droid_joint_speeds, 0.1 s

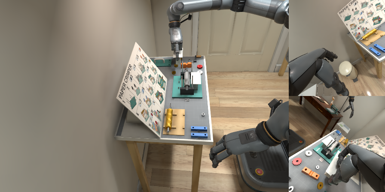R joints 74 64 -61 69 125 -84 -72, 633 -268 938, 0 -1 -100, -4 100 -1, 54, tips 16 4 125, 24 35 73, 6 114 124, -12 33 68. L joints -25 87 38 105 -92 68 -172, 479 426 998, 0 0 -100, -100 -1 0, 96, tips 17 13 122, 29 -106 123, 6 -107 125, -18 -107 121. Torso joints 563. Base. Camera 641 775 1609, 16 -70 -69, -99 -10 -14

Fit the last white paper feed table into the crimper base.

[0.41, -0.19, -0.33, 0.14, 0.13, 0.24, 0.38, 0.59, 0.000, 0.000, 0.000, 0.000, 0.000, 0.000, 0.000, 0.000, 0.000, 0.000, 0.000, 0.000, 0.01, 0.02, 0.02, -0.01, 0.02, 0.03, 0.00, 0.00, 0.000, 0.000, 0.000, 0.000, 0.000, 0.000, 0.000, 0.000, 0.000, 0.000, 0.000, 0.000, -0.015, 0.000, 0.000, 0.00]
